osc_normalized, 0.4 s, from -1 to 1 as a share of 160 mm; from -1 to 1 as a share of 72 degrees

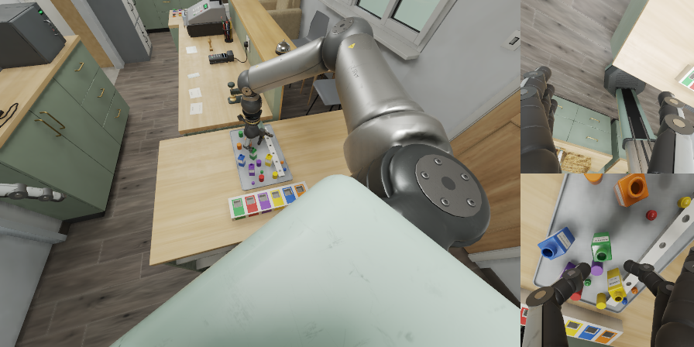R 564 -367 960, 0 -3 -100, 19 -98 3, 41, tips 0 -30 145, 23 99 132, 0 28 146, -23 96 135. L 491 269 1253, 0 0 -100, 0 -100 0, 126, tips 0 76 145, 23 -74 147, 0 -74 147, -23 -74 147. Base. Head -38 57. Camera 111 -44 1578, 43 -34 -84, -62 -79 0

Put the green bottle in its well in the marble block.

[0.015, 0.013, -0.009, 0.000, 0.000, 0.007, 0.34, 0.000, 0.000, 0.000, 0.000, 0.000, 0.000, 0.000, 0.000, 0.000, 0.000, 0.000, 0.000, 0.000, 0.000, 0.000, 0.000, 0.000, 0.000, -1.00, 0.000, 0.000, 0.000, 0.000, 0.000, 0.000, 0.000, 0.000, 0.000, 0.000, 0.000, 0.000, 0.000, 0.000, 0.000, 0.000, 0.000]
